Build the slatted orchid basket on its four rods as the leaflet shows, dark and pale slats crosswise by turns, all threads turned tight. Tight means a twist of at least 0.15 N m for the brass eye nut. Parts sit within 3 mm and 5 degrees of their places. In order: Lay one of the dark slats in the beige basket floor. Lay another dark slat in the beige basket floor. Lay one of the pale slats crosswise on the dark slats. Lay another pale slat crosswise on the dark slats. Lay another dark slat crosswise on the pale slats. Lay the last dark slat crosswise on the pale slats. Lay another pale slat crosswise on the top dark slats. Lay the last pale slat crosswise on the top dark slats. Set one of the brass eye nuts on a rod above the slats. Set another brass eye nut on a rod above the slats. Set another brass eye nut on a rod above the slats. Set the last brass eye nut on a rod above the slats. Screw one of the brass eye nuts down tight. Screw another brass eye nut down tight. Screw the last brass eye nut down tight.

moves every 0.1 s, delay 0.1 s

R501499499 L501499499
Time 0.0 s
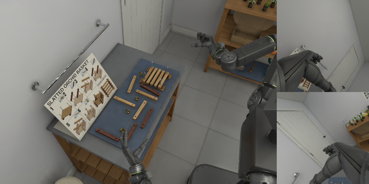C553 R572688469411512544544504590081t513490603i518589604m503590605r489590602l476588586e671667443 L499718355537484592590530469081t513510603i518411604m503411605r489410602l476412586e559776281

R501498499 L501498499
R501493499e499494500 L501493499e500494500
R501486499e499487501 L501487499e500487501
R501479499e499479501 L501479499e500479501
R502472499e500474500 L501472499e499474500
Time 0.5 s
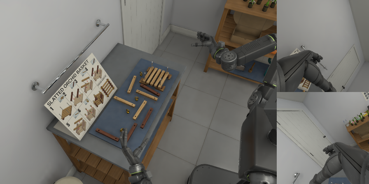C553 R572686469411513544544504590081t513490603i518589604m503590605r489590602l476588586e671665443 L499717355537484592590530469081t513510603i518411604m503411605r489410602l476412586e559775281

R501466499e501472498 L501466500e497470500
R501467499e500472498 L501467500e497470500
R501470499e500473499 L501470499e498472500
R501474499e499474500 L501474499e500474500
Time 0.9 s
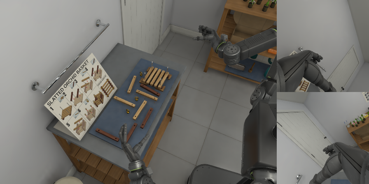C553 R572675469411513544544504590081t513490603i518589604m503590605r489590602l476588586e671654442 L499706355537484592590530469081t513510603i518411604m503411605r489410602l476412586e558763281

R501474500e499474501 L501474499e500474500
R501473499e499473501 L501473499e500474501
R501474499e499473501 L501473499e500474501
R501473499e499473500 L501473499e500474501
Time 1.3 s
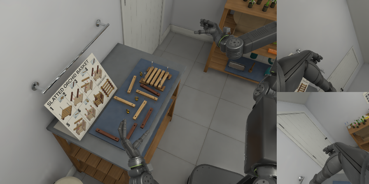C553 R572667469411513544544504590081t513490603i518589604m503590605r489590602l476588586e671646442 L499697355537484592590530469081t513510603i518411604m503411605r489410602l476412586e558754281

R501473499e499474500 L501474499e500474500
R501473499e499474500 L501474499e500474500
R502474499e499474501 L501474499e500474501
R502474499e499473501 L501473499e500473501
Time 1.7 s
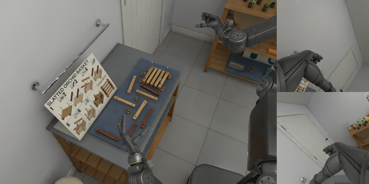C553 R572659469411513544544504590081t513490603i518589604m503590605r489590602l476588586e671639442 L499689355537484592590530469081t513510603i518411604m503411605r489410602l476412586e558748281

R501473499e499472501 L501472499e500473501
R501473499e498472501 L501473499e500473501
R501476499e498473502 L501476499e502474501
R501482499e497477502 L501482500e503479501
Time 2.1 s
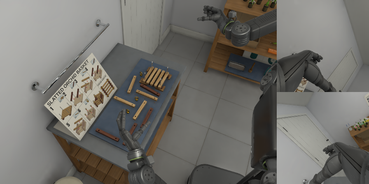C553 R572650469411513544544504590081t513490603i518589604m503590605r489590602l476588586e671630442 L499680355537484592590530469081t513510603i518411604m503411605r489410602l476412586e558739281

R501489499e497485502 Le502487501
hold
L501498499
hold
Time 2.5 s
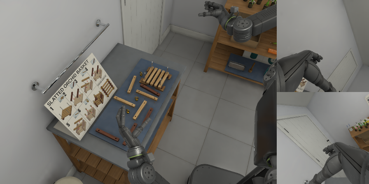C553 R572646469411513544544504590081t513490603i518589604m503590605r489590602l476588586e671624443 L499676355537484592590530469081t513510603i518411604m503411605r489410602l476412586e559734281

hold
hold
hold
B506498500
B517496500
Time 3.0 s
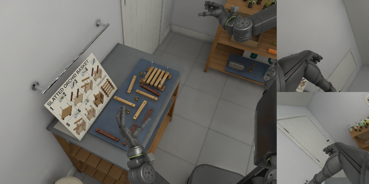C553 R572645469411512544544504590081t513490603i518589604m503590605r489590602l476588586e670624443 L499676355537484592590530469081t513510603i518411604m503411605r489410602l476412586e558734282

B530493500
B540490500
B547487500
B550487500
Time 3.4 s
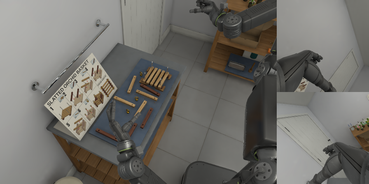C553 R561645476411512544544503590081t513490603i518589604m503590605r489590602l476588586e661624449 L488676362537484592590530469081t513510603i518411604m503411605r489410602l476412586e549734287

B548487500
B543489500
B534491500
B523494500
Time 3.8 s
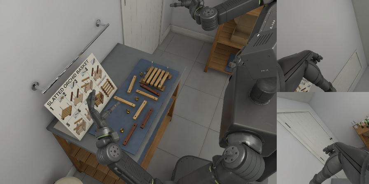C553 R543646488411513544544504590081t513490603i518589604m503590605r489590602l476588586e644624460 L470676374537484592590530469081t513510603i518411604m503411605r489410602l476412586e532734298

hold
hold
hold
hold
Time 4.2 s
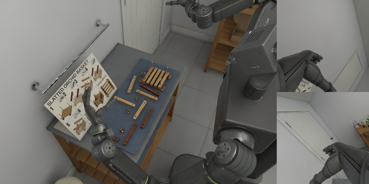C553 R540646489411512544544504590081t513490603i518589604m503590605r489590602l476588586e639625463 L467676375537484592590530469081t513510603i518411604m503411605r489410602l476412586e527734301

hold
hold
hold
R503499499
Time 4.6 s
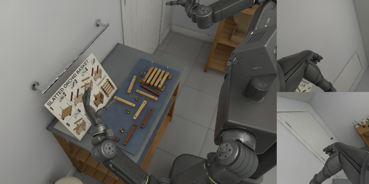C553 R539646490411513544544504590081t513490603i518589604m503590605r489590602l476588586e638624463 L466676376537484592590530469081t513510603i518411604m503411605r489410602l476412586e527734302

hold
hold
hold
hold
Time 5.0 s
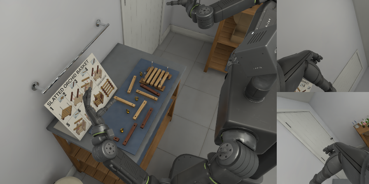C553 R540646489411513544544504590081t513490603i518589604m503590605r489590602l476588586e639624463 L467676375537484592590530469081t513510603i518411604m503411605r489410602l476412586e527734302

hold
hold
Ri499500500m500494500r500499500
Ri497500500m500472495r500483501l501493503
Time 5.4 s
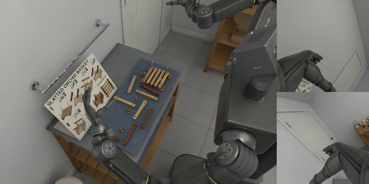C553 R540646489411513544544504590081t513490603i518589604m503589605r489590602l476588586e639624463 L467676375537484592590530469081t513510603i518411604m503411605r489410602l476412586e527734302

Ri496500500m501453477r501456489l503469505
Ri496500500m502456463r502447464l506449489
Rm502475466r502463455l505454465
Rr501486467l504476460
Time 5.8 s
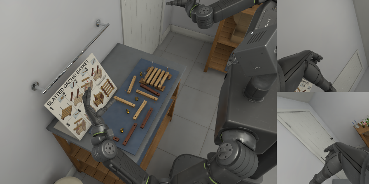C553 R540646489411513544544504590062t513490603i513589604m505540577r491539581l478545585e639624463 L467676375537484592590530469081t513510603i518411604m503411605r489410602l476412586e527734302

Rm500498493r501499485l501496475
Rm500500495l500501491
Rr500501497
R501502500499500499500m500500498
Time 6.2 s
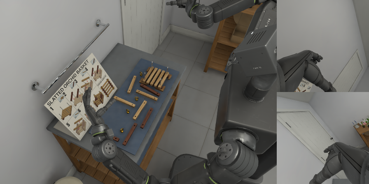C553 R540646489411513544544504590060t513489603i513588604m505537564r492534557l482533551e639624463 L467676375537484592590530469081t513510603i518411604m503411605r489410602l476412586e527734302

R501509502495500498500r500500499l500500499
R502519505490500496500
R502530506484499493500
R502542506477498491500e503512511
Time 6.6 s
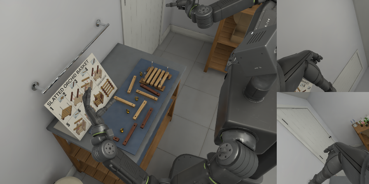C553 R540650491411518543544508589060t513489603i513588604m505537563r492534555l482533550e639625464 L467676375537484592590530469081t513510603i518411604m503411605r489410602l476412586e527734302

R502554503470496490500e504516513
R501563497464493489500e504520516
R499568488458491490500e504524519
R496568477452488493500e503528521
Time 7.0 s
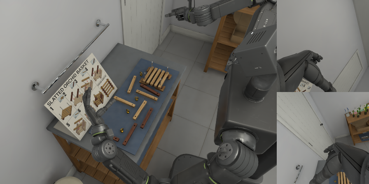C553 R540669491413540528542533584060t513489603i513588604m505537563r492534555l482533550e640630468 L467676375537484592590530469081t513510603i518411604m503411605r489410602l476412586e527734302

R492565465447486497500e502532522
R487555454443485503500e500536523
R481542447441486509500e498540524
R475526446439488516500e495543524
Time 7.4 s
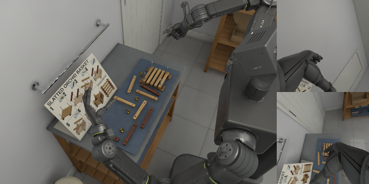C553 R537691478413547486532577556060t513489603i513588604m505537563r492534555l482533550e641640475 L467676375537484592590530469081t513510603i518411604m503411605r489410602l476412586e527734302

R469510452438493521500e492546524
R464498465439500525500e489549523
R460491482441508526500e485549521
R458493500444516524500e481551519
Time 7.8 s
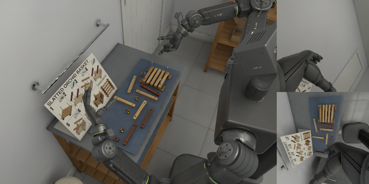C553 R524692462408498462504599484060t513489603i513588604m505537563r492534555l482533550e638659485 L467676375537484592590530469081t513510603i518411604m503411605r489410602l476412586e527734302

R457503517448524519500e479551517
R458520530452531511500e474550514
R461541535457535501500
R467563533462535490500
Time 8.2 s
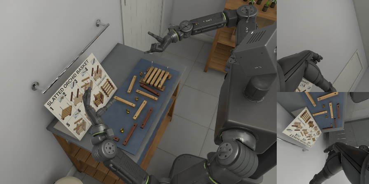C553 R511694469405470495479577440060t513489603i513587604m505537563r492534555l482533550e633671489 L467676376537484592590530469081t513510603i518411604m503411605r489410602l476412586e527734302

R475582524467533480500
R485595512470528472500e467537503
R498596502469524466500
R512589498465523464500
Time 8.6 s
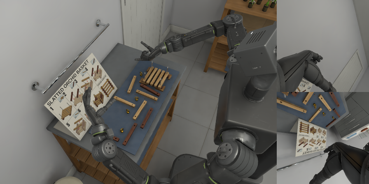C553 R503721479407497537467555423060t513489603i513588604m505537563r492534555l482533550e622685491 L467676376537484592590530469081t513510603i518411604m503411605r489410602l476412586e527734301

R522572498460524465500
R527558498459525468500
R528546496461525471500e492498501
R527538493465523473500e492497501
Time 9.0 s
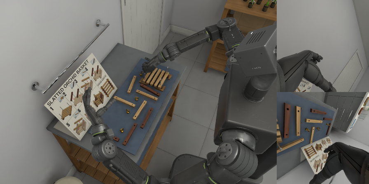C553 R510747480429550549462532413060t513489603i513588604m505537563r492534555l482533550e617690491 L467676375537484592590530469081t513510603i518411604m503411605r489410602l476412586e527734301

R525530491470520477500e493496501
R522524490475517480500
R519517490479514483500
R515512491484511487500
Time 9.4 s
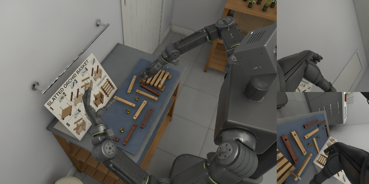C553 R519759477457581540448514416060t513489603i513588604m505537563r492534555l482533550e615689491 L467676375537484592590530469081t513510603i518411604m503411605r489410602l476412586e527734301

R510507493489508491500
R506504496494504495500
hold
hold
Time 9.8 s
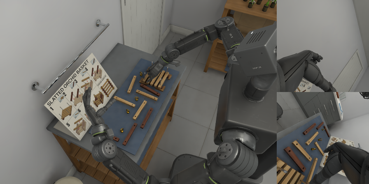C553 R522762475469589532442509419060t513489603i513588604m505537563r492534555l482533550e614689491 L467676375537484592590530469081t513510603i518411604m503411605r489410602l476412586e527734301

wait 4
R502498498
hold
hold
hold
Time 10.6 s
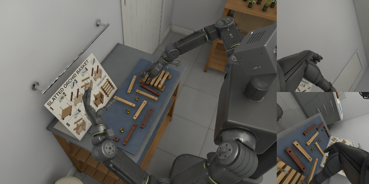C553 R522761475469589532442509419060t513489603i513588604m505537563r492534555l482533550e615689491 L467676375537484592590530469081t513510603i518411604m503411605r489410602l476412586e527734301

hold
R501509499t500505501i500495501
R501520498t500510501i500489501
R501536498t500512501i500488501
R500547499500501500500t500513500i500492499e482517497
